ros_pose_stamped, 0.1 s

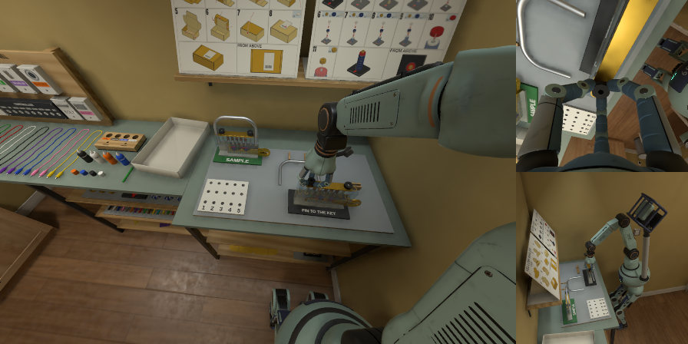R 392 68 178, 1 0 -100, -99 13 -1, 20, tips 0 -19 146, 15 8 145, -16 8 145. Base. Camera 46 217 665, 60 6 -80, 10 -100 0
pose: {position: {x: 0.3920, y: 0.0684, z: 0.1780}, orientation: {x: -0.661, y: 0.751, z: -0.002, w: 0.002}}
gripper: {position: 0.0198}
thumb: {thumb_x: 0.0000, thumb_y: -0.0191, thumb_z: 0.1456}
index: {index_x: 0.0149, index_y: 0.0081, index_z: 0.1453}
middle: {middle_x: -0.0156, middle_y: 0.0081, middle_z: 0.1453}
base: {forward: 0.0000, left: 0.0000, turn_left: 0.000}

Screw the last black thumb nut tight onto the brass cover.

pose: {position: {x: 0.3920, y: 0.0682, z: 0.1776}, orientation: {x: -0.620, y: 0.784, z: -0.004, w: 0.003}}
gripper: {position: 0.0048}
thumb: {thumb_x: 0.0000, thumb_y: -0.0049, thumb_z: 0.1386}
index: {index_x: -0.0004, index_y: -0.0038, index_z: 0.1361}
middle: {middle_x: 0.0006, middle_y: -0.0023, middle_z: 0.1354}
base: {forward: 0.0000, left: 0.0001, turn_left: 0.000}
